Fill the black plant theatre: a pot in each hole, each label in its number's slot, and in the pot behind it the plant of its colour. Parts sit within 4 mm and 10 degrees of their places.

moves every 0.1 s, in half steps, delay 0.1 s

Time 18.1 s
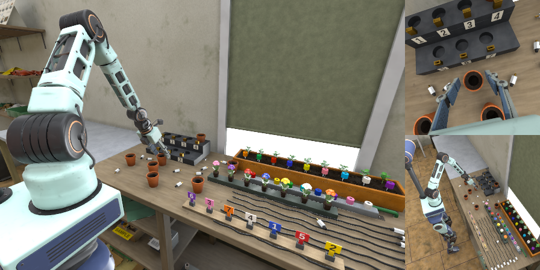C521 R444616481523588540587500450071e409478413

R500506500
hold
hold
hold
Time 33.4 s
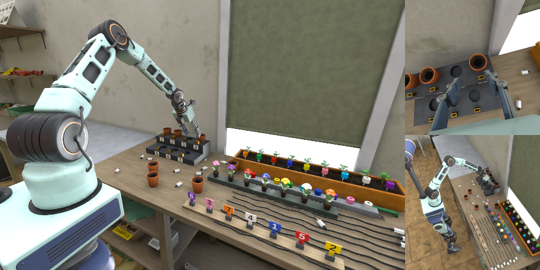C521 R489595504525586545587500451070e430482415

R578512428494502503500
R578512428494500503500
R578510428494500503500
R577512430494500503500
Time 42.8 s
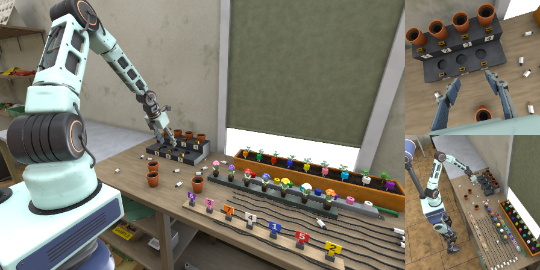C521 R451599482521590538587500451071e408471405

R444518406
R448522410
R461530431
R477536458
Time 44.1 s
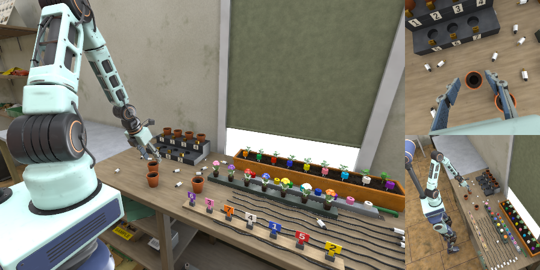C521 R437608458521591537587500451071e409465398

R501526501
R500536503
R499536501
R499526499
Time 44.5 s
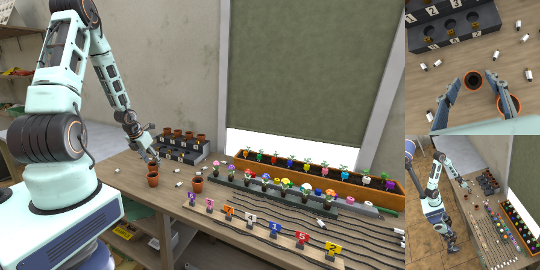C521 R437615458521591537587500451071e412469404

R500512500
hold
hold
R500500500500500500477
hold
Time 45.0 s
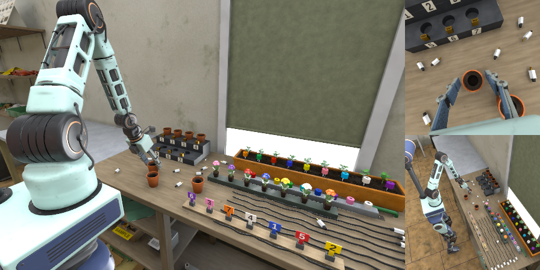C521 R437617458521591537587500451071e413470405

hold
hold
hold
hold
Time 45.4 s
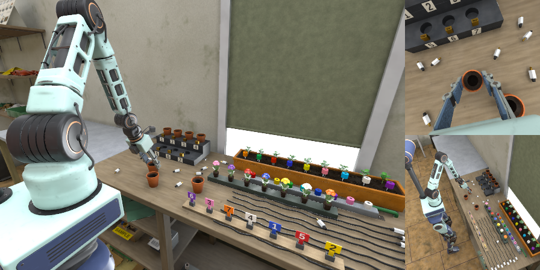C521 R437617458521591537587500451051e413470405

R500498500
R500488500
R500476506
R499464530
R501458557
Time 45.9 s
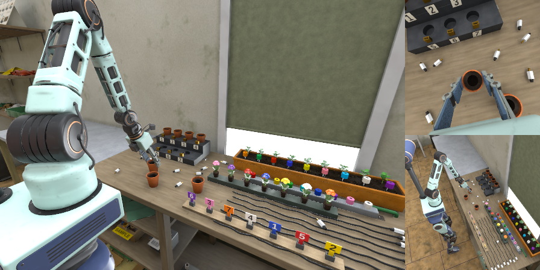C521 R437612461521591537587500451051e410468402

R500460581
R500466595
R500472603
R501474605
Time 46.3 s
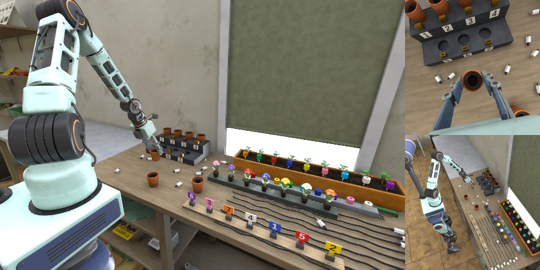C521 R437605481521591536587500450051e398473405

R501476602
R501476602
R500478606
R501486602e494558547
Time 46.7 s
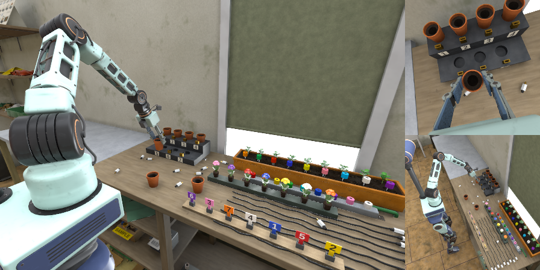C521 R438600501521591536587499450051e393480412

R501500593e499562547
R501514579e508560544
R501526548e509544531
R500530520e507526518
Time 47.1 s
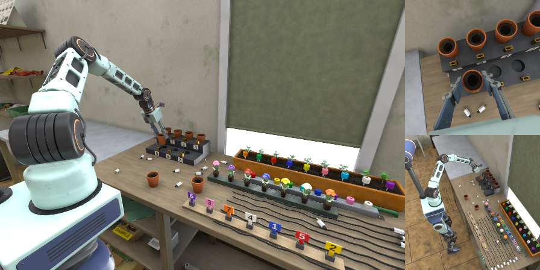C521 R438603520521591536587499450051e393496423

R500522506e503514508
R501510501
R501502499
hold
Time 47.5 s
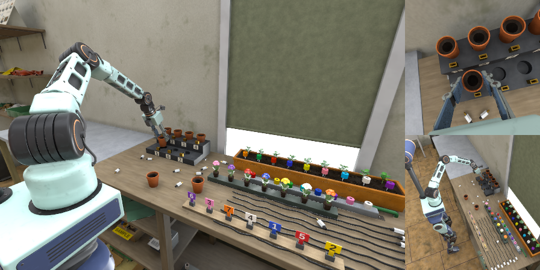C521 R438606521521591537587500451051e394498424

hold
hold
R501508501
R503516503
R503524503
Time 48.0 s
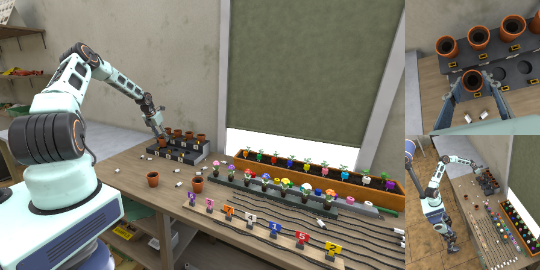C521 R438608521521591537587500451051e394499425

R500524500
R499522499
R500518500
R500510500
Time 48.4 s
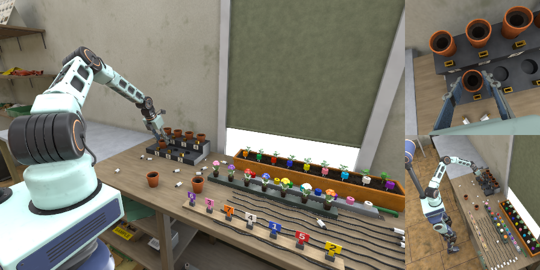C521 R438613521521591537587500451051e395502427

R500504500
hold
hold
R500502500499500501519
hold
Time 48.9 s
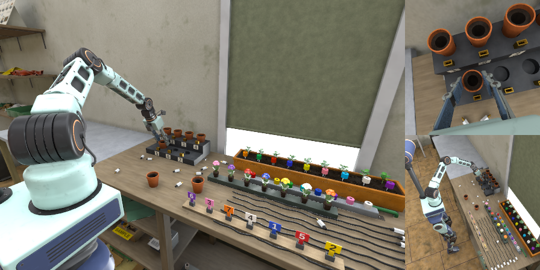C521 R438613521521591537587500451051e395502427

hold
hold
hold
R500500500
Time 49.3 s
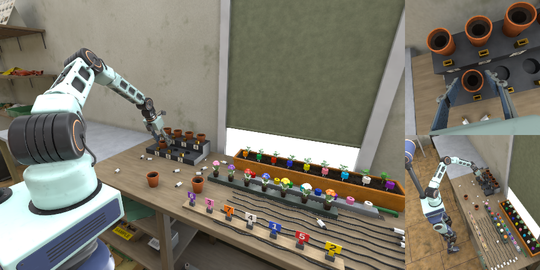C521 R438613521521591536587500451071e395502427

R500494500
R500482500
R501464490
R501450473
R502448449499500501500
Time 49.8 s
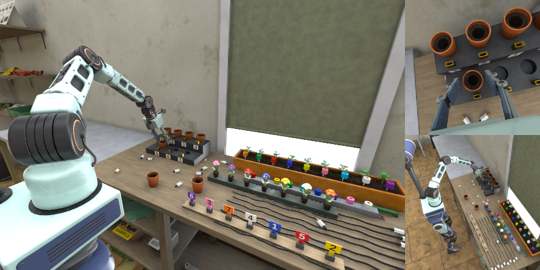C521 R439608520521591536587500451071e395496424

R503462419496500501500
R506480400494500503500
R504492392494500503500
R507500390493500502500e508442452
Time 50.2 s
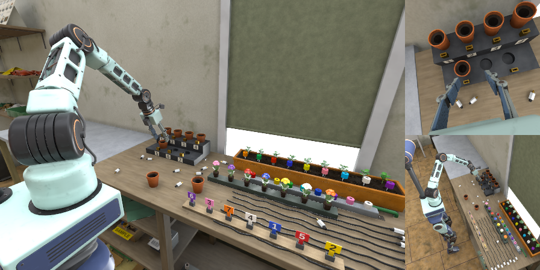C521 R439601502519592535587501451071e396480413

R507502390492500503500e512450453
R506504391493500504500e518452453
R507504390493500504500e523454453
R507504390492500503500e525458452
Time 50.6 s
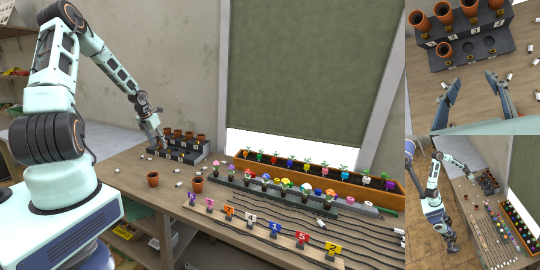C521 R440601481517593532587501451071e399472405

R507504392493500502500
R507506390493500502500
R507504390493500504500
R507508395493500504500
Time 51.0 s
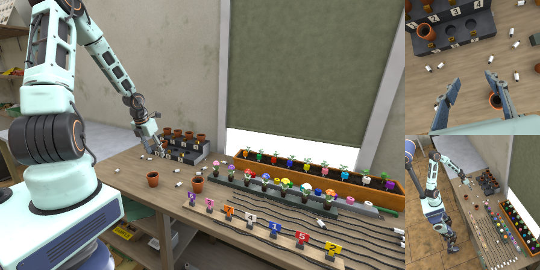C521 R442601456516595528587500451071e406462393

R507516404
R505524424496502501500
R505528455
R503526480497500500500
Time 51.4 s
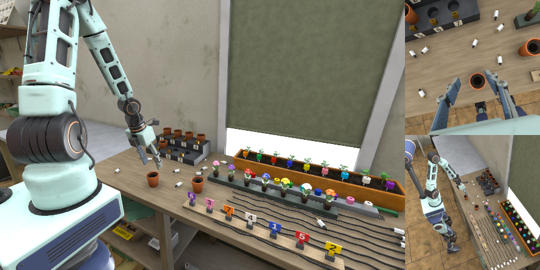C521 R443604435514596525587501451071e415457385

R501518496
hold
R500502500
hold
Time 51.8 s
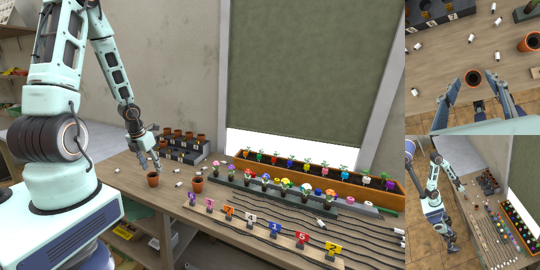C521 R443608433514596524587500451071e420459387

hold
R500514500
R499528501
R501538501
R501538501
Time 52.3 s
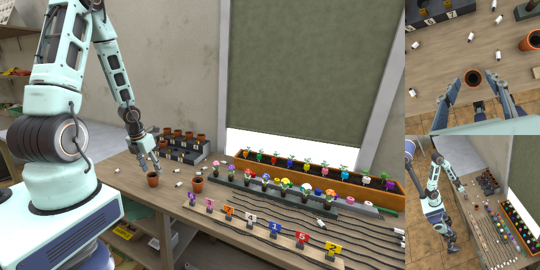C521 R443612433514596524587500451071e425462392

R500526500
R499510501
hold
hold
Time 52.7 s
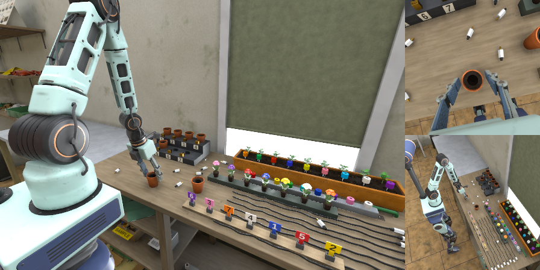C521 R443617433513596524587500451071e429464395

R500500500500500500477
hold
hold
hold
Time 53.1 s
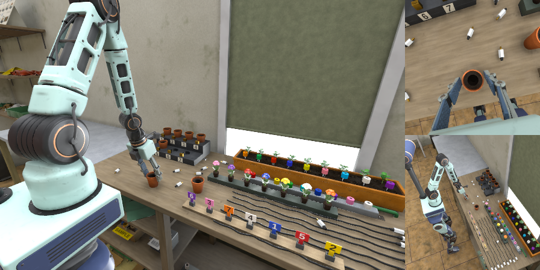C521 R443617433513596524587500451059e429464395

hold
hold
R500498500
R501488501
R503476508
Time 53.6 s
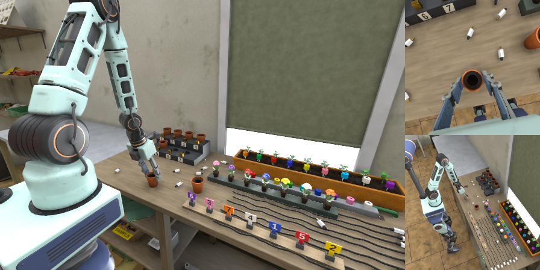C521 R443617433513596524587500451053e428464394

R505466532
R509460562
R514464586
R517470600
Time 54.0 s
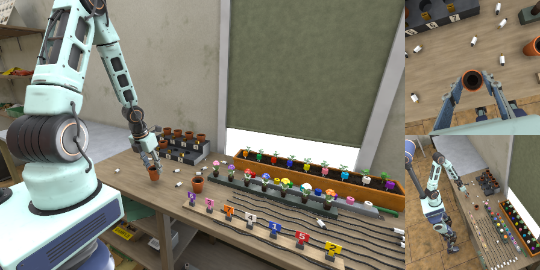C521 R444609443513596524587500451053e415462394

R518476604
R520478606
R518478604
R518478607
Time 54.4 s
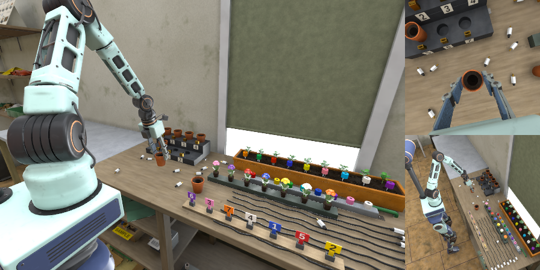C521 R449604466513596523587500451053e407470404

R518480607e489544548
R518480607e494548550
R518482607e502552549
R520486606e509556551
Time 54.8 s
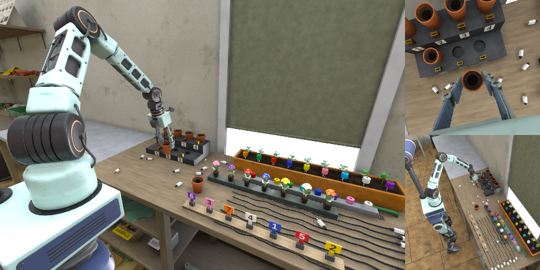C521 R453600489514596523587499451053e406481415

R520500600e515562551
R517516586e519564546
R511528555e516550532
R505532527e510530518
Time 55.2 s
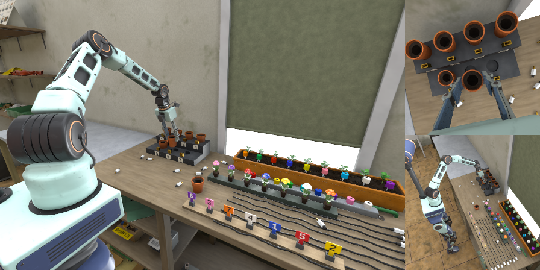C521 R457601509514596523587499451053e409494425

R502522507e503512508
R500510500
R499504499
hold
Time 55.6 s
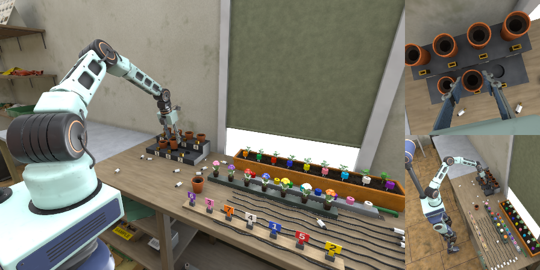C521 R457606511514596524587500451053e409496426

hold
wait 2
R500508500
R501518501
R501524501
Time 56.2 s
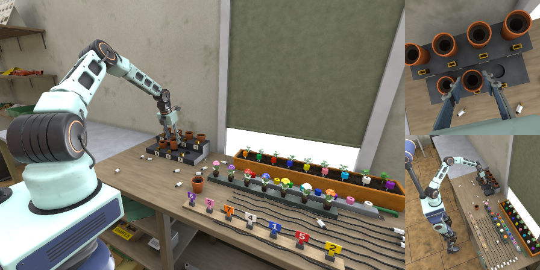C521 R457607511514596524587500451053e409497427

R500524500
R500522500
R500520500
R500512500
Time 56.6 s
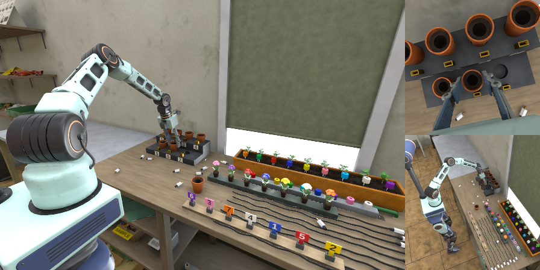C521 R457612511514596524587500451053e410500428

R500504500
hold
hold
R500502500500500500517
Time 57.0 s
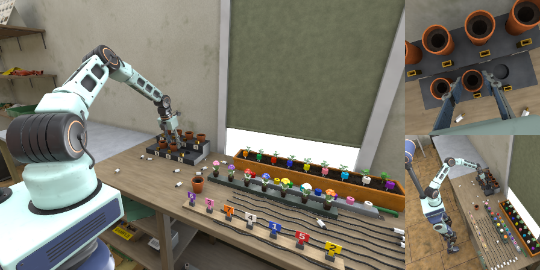C521 R457613511514596524587500451053e410500428

hold
hold
hold
R500494500
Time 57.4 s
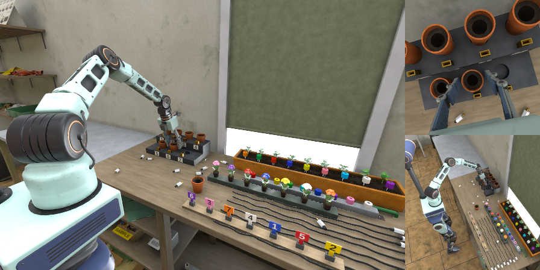C521 R457614511514596524587500451071e410500428

R500482500
R503466491
R510450479
R518450456501500499500
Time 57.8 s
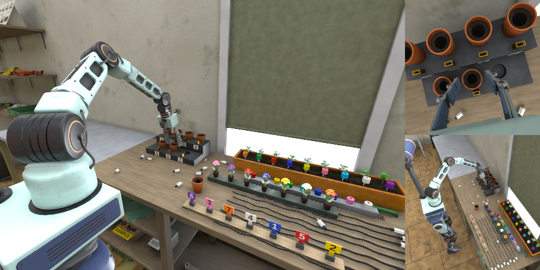C521 R458607509514596524587500451071e410495426

R530460429503500500500
R538476409504500499500
R541490403503500497500
R538498403503500497500e525448454
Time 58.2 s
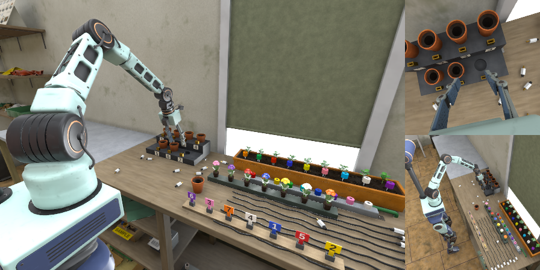C521 R465601490515595527587500451071e414480415

R541502403503500497500
R543502402503500497500
R543502402504500499500
R541502400504500499500
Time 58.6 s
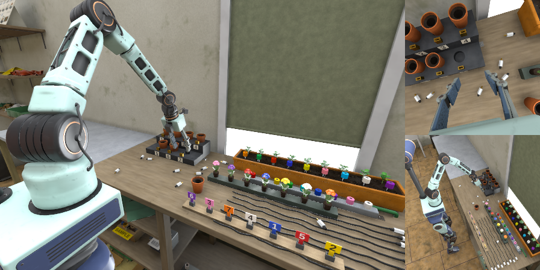C521 R474601469517594531587500451071e424469403

R541502403503500497500
R537504410503500497500
R534504419
R534504425501502499500
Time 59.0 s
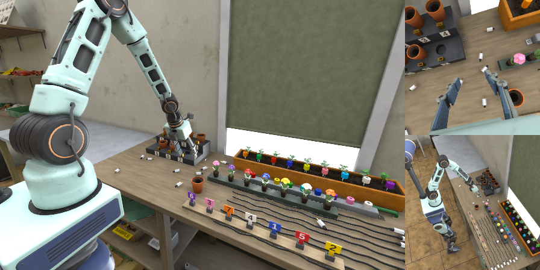C521 R482602449519592534587500451071e439462388

R532504430503500497500
R529504430
R530504432503500500500
R532510427
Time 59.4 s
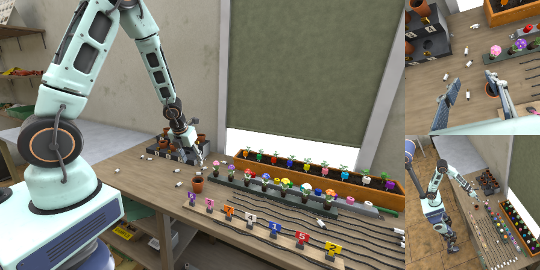C521 R488602434520591536587500451071e453461372

R533516423503502500500
R525522443
R514526469
R506524489
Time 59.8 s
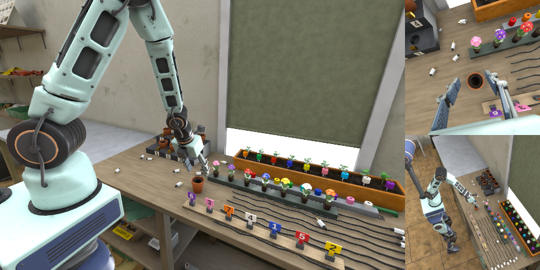C521 R493607422520591537587501451071e465464359

R503514497499500499500
hold
hold
R501500499
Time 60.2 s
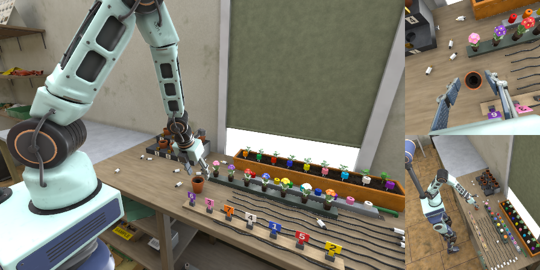C521 R494608421521591537587500451071e466466359

hold
R500502500
R497510500
R496522501
R496534501
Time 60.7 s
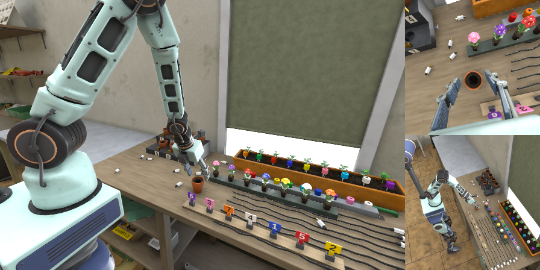C521 R493610421521591536587500451071e467466359

R500540503
R500530500
R500514500
hold
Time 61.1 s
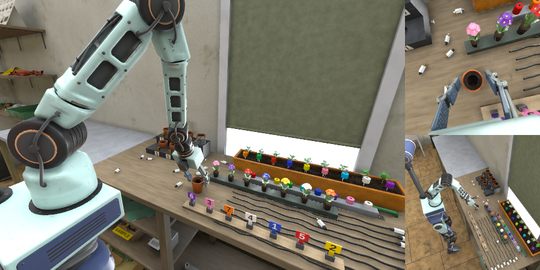C521 R493617422521591536587500451071e476473360

hold
R500500500500500500478
hold
hold
hold
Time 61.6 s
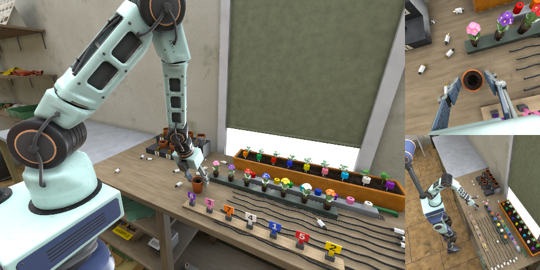C521 R493617422521591537587500451062e476473360

hold
hold
R500500500500500500494
R500490500
R500476503
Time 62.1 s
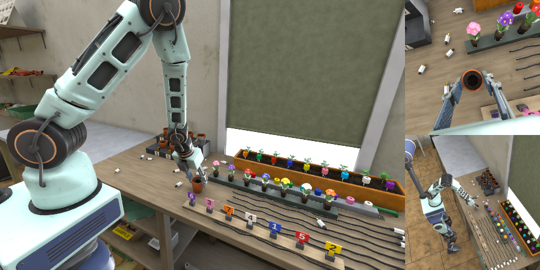C521 R493617422521591536587500451053e476473360

R495460523
R488448547
R482452570
R480466584
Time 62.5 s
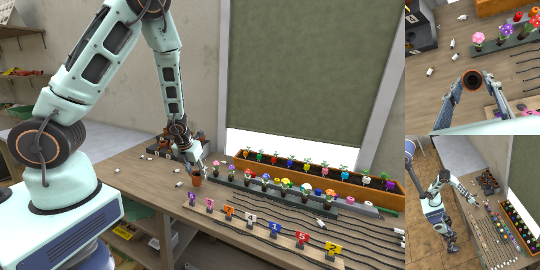C521 R491608429521591536587500451053e462465368

R479478591
R480484592
R477488592503500500500
R473492599
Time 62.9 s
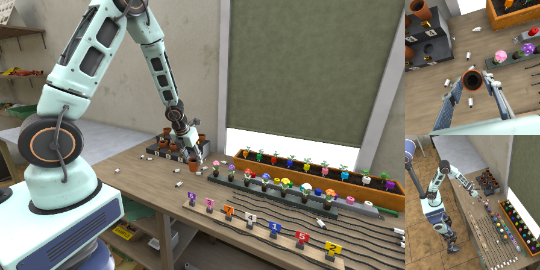C521 R487604448521591536587500451053e447465387

R474492601
R473490608
R472490606
R474490606
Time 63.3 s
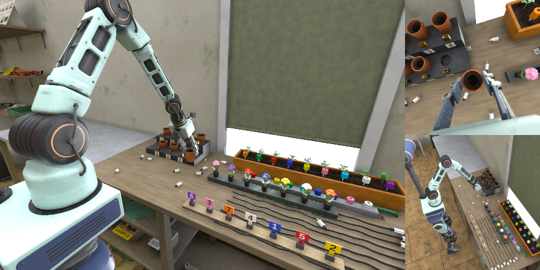C521 R482602471520591537587500451053e429471405

R474492606
R474498601
R478506588
R487518560
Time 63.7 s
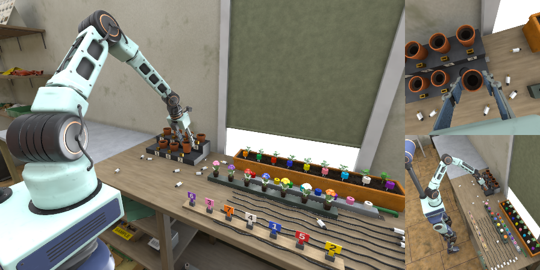C521 R477601494521591536587500451053e418482417

R493524530
R497518511
R500508503
R501504499
